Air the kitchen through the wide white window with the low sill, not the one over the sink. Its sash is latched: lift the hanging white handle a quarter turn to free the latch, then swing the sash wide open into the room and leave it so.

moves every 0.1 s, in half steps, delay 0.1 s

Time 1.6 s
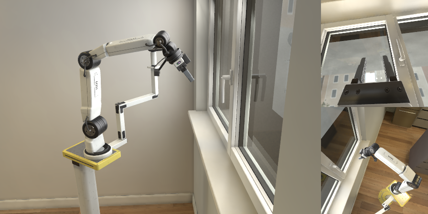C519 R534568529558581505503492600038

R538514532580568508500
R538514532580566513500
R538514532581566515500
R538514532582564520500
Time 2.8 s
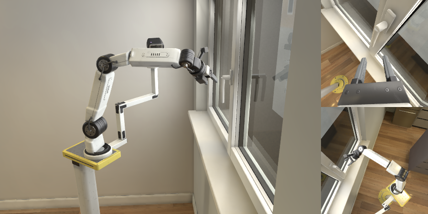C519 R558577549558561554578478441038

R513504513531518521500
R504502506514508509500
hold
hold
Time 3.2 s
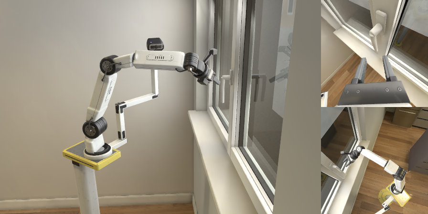C519 R561578552557557559571501430038

R500502500498500499500
R506512506
R514524513
R526542524
R533554534
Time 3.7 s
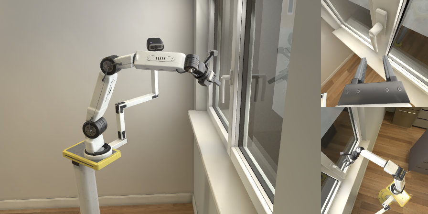C519 R562580553557557558571500430038

R539562541
R542560544
R539554541
R534544535
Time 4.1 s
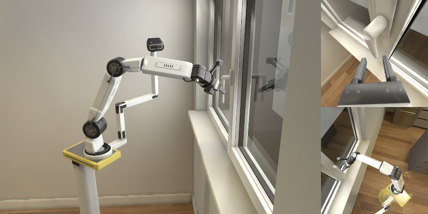C519 R570593561557558558571500430038

R527532526
R518522517
R508510509
R503502503
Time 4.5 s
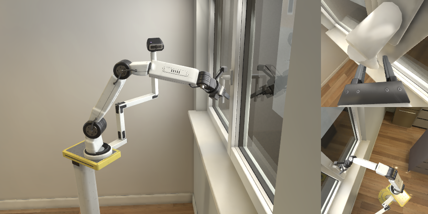C519 R576600567557557558571500430038

hold
hold
R501500498500500500462
R502500494498500499500
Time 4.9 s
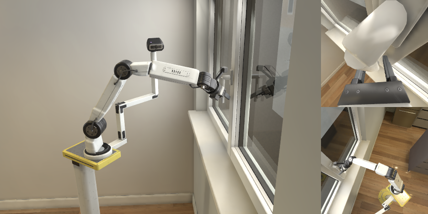C519 R576600568557557558571500430038

R502502488489500501500
R503502480479500499500
R503500467468500500500
R503500454458500498500
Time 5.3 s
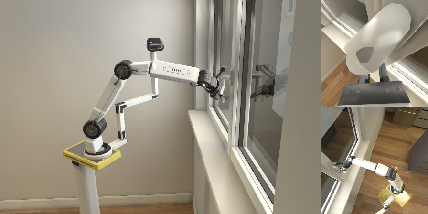C519 R576601567557562554572495430018

R502496446454500497500
R502492444453500496500
R502488444453500496500
R502484446453498496500
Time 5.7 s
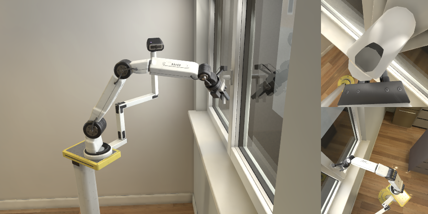C519 R576601561557574536571477434017

R502480446453498496500
R502476446453498496500
R503472448453498496500
R502470450453498496500
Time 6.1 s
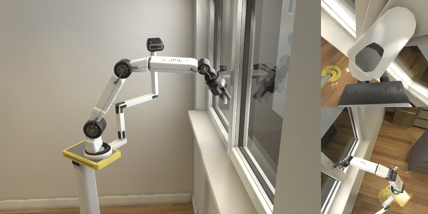C519 R577599554557581514572460443017

R502466452453500496500
R501462454453498496500
R502458456451498496500
R502456458450498498500
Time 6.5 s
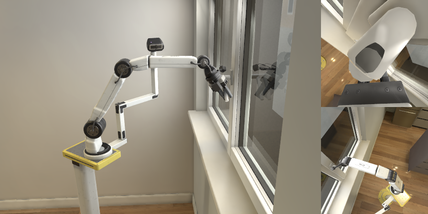C519 R577595548557582491572445456017

R502452463453498496500
R501450466453498496500
R502446469453498496500
R501444473453498496500
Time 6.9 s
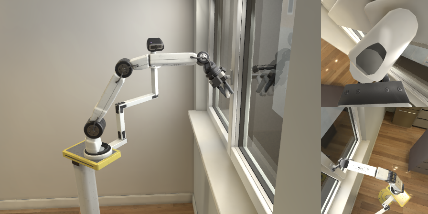C519 R577590543557576469571435473017

R501442477453498496500
R500440481452498498500
R501440485452496498500
R501440490453498496500
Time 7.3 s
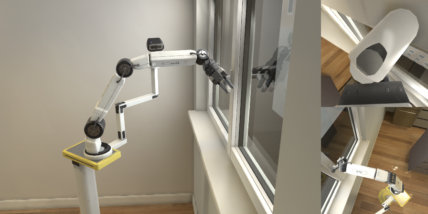C519 R577584540557564449572431492018

R499432496459498496500
R498438499465496497500
R499450502478496497500
hold
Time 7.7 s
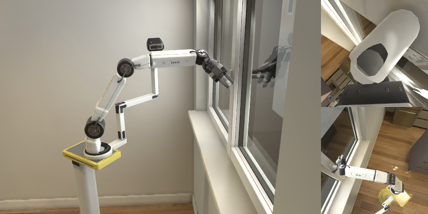C519 R577579539557552436572431508018

hold
R499476504508498496500
R496488505520496496500
R486492504518494496500
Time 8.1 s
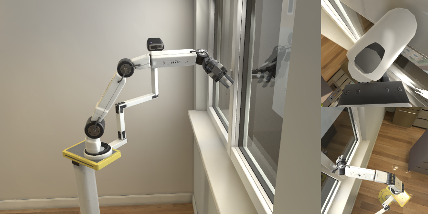C519 R577579539557555438572431504017

R474490502510492497500
R458490498507490498500
R444490496507488498500
R430490493506486500500
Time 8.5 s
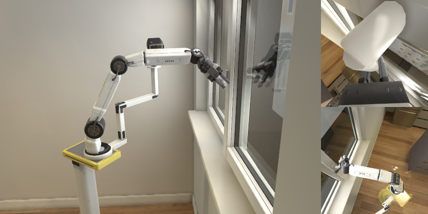C519 R571579538561557445571429505017

R422496488506484502500
R411494482504482501500
R402494477504482501500
R403494473503482503500
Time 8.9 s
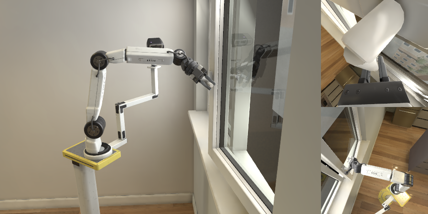C519 R554579536569558456569429514017

R412496472501486503500
R426496475501488503500
R440496477502490501500
R457496483502494501500
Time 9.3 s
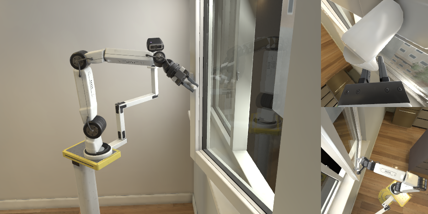C519 R536579530574558465567429523017

R470496488502498501500
R486498493
hold
hold
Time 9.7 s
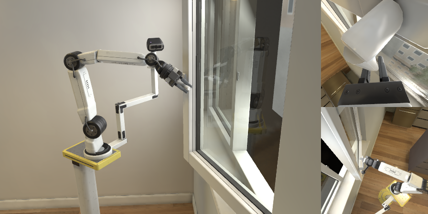C519 R531579528575558469566429525017

R500500500500502500525
R497498501
R487496514501504509500
R474490531501510515500
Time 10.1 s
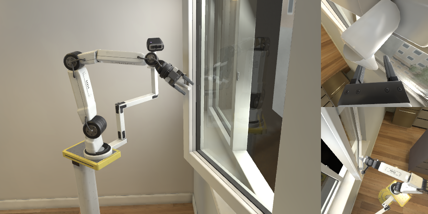C519 R531578529575558468566429525042

R459480545502516520500
R449474556500518523500
R442474571500522525500
R442480582501524528500
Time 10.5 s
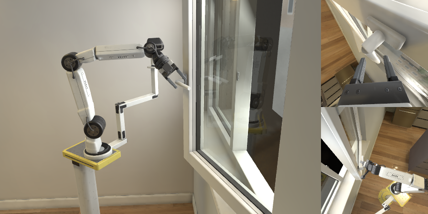C519 R522574539561569461578440517042

R454496592500522530500
R472516600500522530500
R500536597499522527500
R525546587498522525500
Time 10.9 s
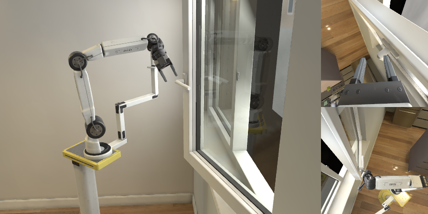C519 R513574559538579452590457502042

R551552566495520521500
R569552545492520516500
R581552530489520513500
R584550520488520511500
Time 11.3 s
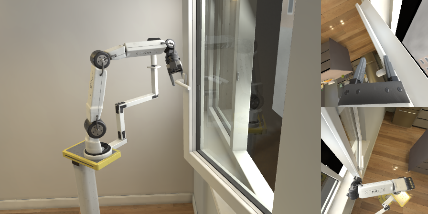C519 R525584572519581444595470489042

R585552510489522509500
R581552498487524508500
R570554482486526510500
R552554467486528510500
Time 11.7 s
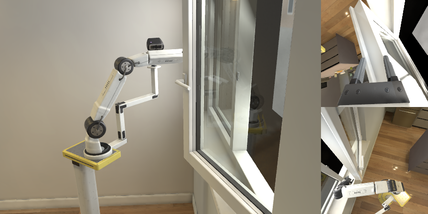C519 R543595573502576435594476475042

R524546460488528511500
R499534460490526509500
R476520466493520508500
R460512474496516507500
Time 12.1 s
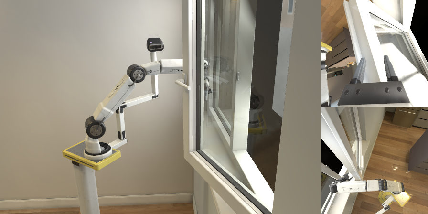C519 R546604565483569430589480459042

R450506481498512506500
R438504479498512506500
R426502475498512506500
R416498473497512508500
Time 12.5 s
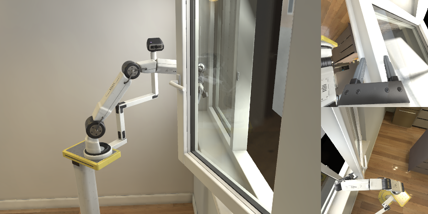C519 R535606560474567431586483451042

R411498469499512508500
R410498467499512508500
R411496463499512508500
R412496459499512508500
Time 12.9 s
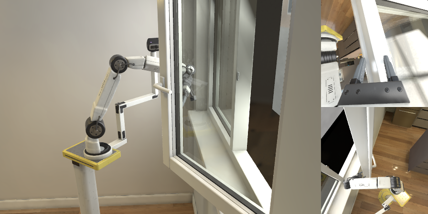C519 R516605554464565432582487444042

R414496456499514508500
R414496454499512508500
R415498452500512506500
R418498449500512506500
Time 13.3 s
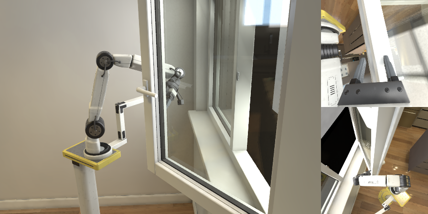C519 R497605544455562436577491437042

R421498445500512506500
R424498444498510506500
R425498442499510504500
R426498439499510504500
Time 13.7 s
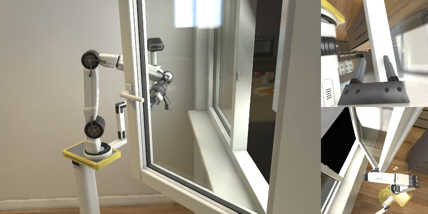C519 R480604532447560440572494431042

R429498435499510504500
R432498434499510504500
R435498431499510504500
R436498429499508504500
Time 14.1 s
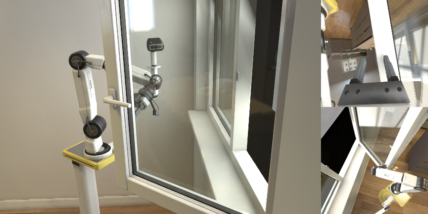C519 R465604518441558444567495426042

R440498429497508501500
R444498428497506501500
R449498427497506501500
R452500431497504503500
